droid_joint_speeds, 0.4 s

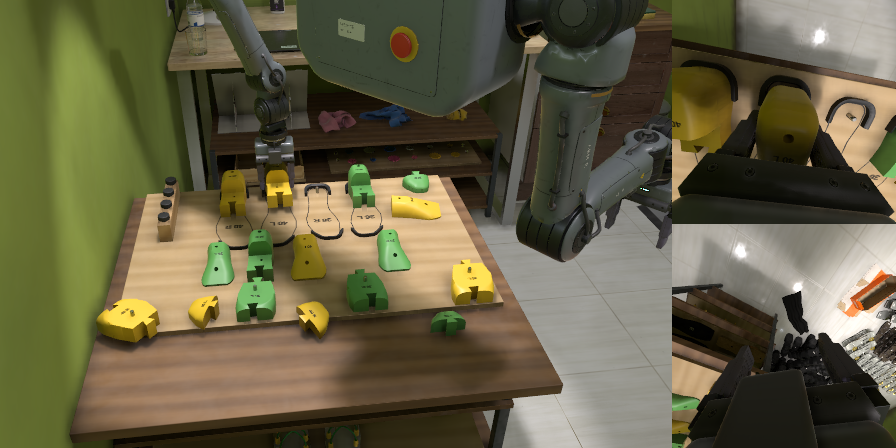R joints -1 0 4 101 1 -100 -5, 424 -277 162, 0 0 -100, 0 -100 0, 94. L joints 19 82 -86 94 -23 -11 -37, 179 538 63, 0 0 -100, 76 -65 0, 65. Torso joints 639. Base. Camera -768 -568 892, 61 57 -55, 68 -73 -1

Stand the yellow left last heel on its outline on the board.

[0.00, 0.00, 0.00, 0.00, 0.00, 0.00, 0.00, 0.00, 0.01, -0.02, 0.00, -0.04, -0.03, 0.04, -0.01, 0.41, 0.000, 0.000, 0.000, 0.000]
